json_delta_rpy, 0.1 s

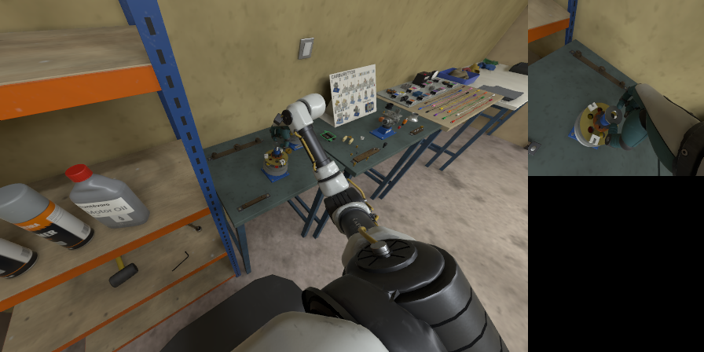R 544 -410 165, -1 8 -100, 100 0 -1, 20, tips 17 23 107, 17 69 108, 6 45 65, -10 42 58, -22 42 52. Base. Head -31 46. Camera 74 -47 611, 57 -36 -73, -52 -85 1

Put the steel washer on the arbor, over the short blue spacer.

{"arm": {"position": {"x": 0.2, "y": 0.0, "z": -1.3}, "grip": 0.05}}
